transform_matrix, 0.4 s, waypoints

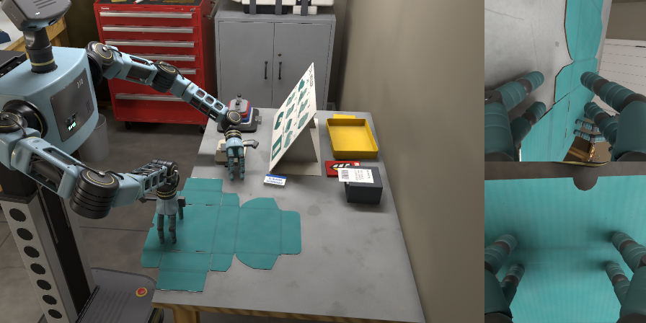R 383 -40 816, 1 0 -100, -11 99 0, 94, tips 19 -56 132, 19 55 132, -19 54 132, -19 -54 132. L 536 237 847, 28 -86 -44, 13 -42 90, 36, tips 19 23 131, 19 -29 131, -19 -29 131, -19 29 131. Base. Camera 824 -1050 1826, -17 80 -58, 98 20 -1
right matrix: -0.994 -0.106 0.014 0.383 -0.106 0.994 0.004 -0.040 -0.014 0.002 -1.000 0.816; gripper: 0.094; thumb: 0.019 -0.056 0.132; index: 0.019 0.055 0.132; middle: -0.019 0.054 0.132; ring: -0.019 -0.054 0.132
left matrix: 0.952 0.134 0.276 0.536 0.307 -0.415 -0.856 0.237 0.000 0.900 -0.436 0.847; gripper: 0.036; thumb: 0.019 0.023 0.131; index: 0.019 -0.029 0.131; middle: -0.019 -0.029 0.131; ring: -0.019 0.029 0.131
base: 0.000 0.000 0.000

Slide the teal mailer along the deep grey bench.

right matrix: -0.994 -0.106 0.003 0.386 -0.106 0.994 -0.002 -0.041 -0.003 -0.002 -1.000 0.828; gripper: 0.097; thumb: 0.019 -0.055 0.132; middle: -0.019 0.056 0.132; ring: -0.019 -0.056 0.132
left matrix: 0.952 0.139 0.272 0.536 0.306 -0.429 -0.850 0.237 -0.002 0.892 -0.451 0.847; gripper: 0.019; thumb: 0.019 0.014 0.131; index: 0.019 -0.020 0.131; middle: -0.019 -0.020 0.131; ring: -0.019 0.020 0.131
